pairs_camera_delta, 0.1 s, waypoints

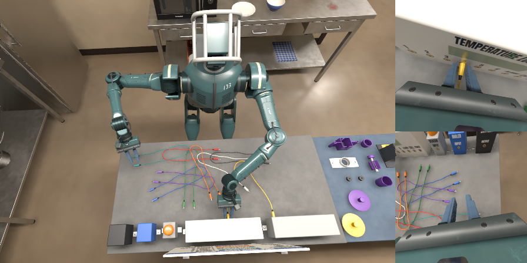R -324 148 1034, 21 89 41, -95 28 -11, 23. L 156 427 1020, 4 92 40, -100 5 -3, 22. Base. Camera 1159, -2 -45 -89

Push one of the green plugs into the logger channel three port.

R: position x=+0 y=-1 z=-1 rotation rx=+0.1 ry=-0.3 rz=-0.6 | L: position x=-25 y=-75 z=-9 rotation rx=-0.5 ry=+0.1 rz=+0.1 | base forward=+0 left=+1 turn_left=+0.0
